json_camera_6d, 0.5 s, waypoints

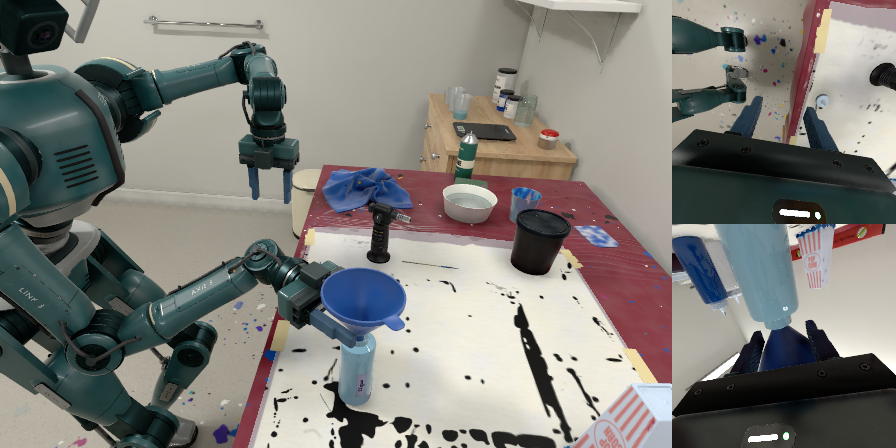R 39 141 596, 74 37 -56, 67 -37 65, 59. L -135 -61 892, -4 86 51, 98 13 -14, 58. Camera 580, 3 -85 -52
{"right": {"position": [0.039, 0.141, 0.596], "rotation": [-0.034, 0.853, 0.520, 0.670, -0.367, 0.646], "gripper": 0.059}, "left": {"position": [-0.135, -0.061, 0.892], "rotation": [0.188, -0.500, 0.845, 0.982, 0.127, -0.143], "gripper": 0.058}}

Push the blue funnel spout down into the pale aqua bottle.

{"right": {"position": [0.039, 0.131, 0.590], "rotation": [-0.034, 0.853, 0.520, 0.670, -0.367, 0.646], "gripper": 0.105}, "left": {"position": [-0.135, -0.061, 0.892], "rotation": [0.188, -0.500, 0.845, 0.982, 0.127, -0.143], "gripper": 0.058}}
